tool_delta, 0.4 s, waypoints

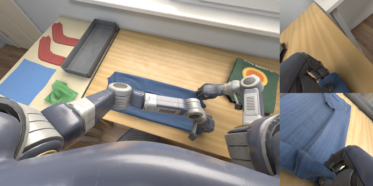R 377 658 263, -1 100 0, -95 -1 30, 3, tips 18 44 121, 22 63 126, 4 61 124, -12 58 122, -27 58 109. L 321 658 86, 3 100 0, -95 3 30, 3, tips 17 -43 121, 21 -62 125, 5 -61 124, -12 -58 122, -28 -59 109. Base. Head 3 66. Camera 691, 0 91 41, 100 0 0

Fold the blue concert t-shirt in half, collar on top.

R501511457503499500497t502527485i498478491m500491496r500497499l500499500 L501510456502500500497t503471484i499522491m500508497r500502500l500501500 B500500500
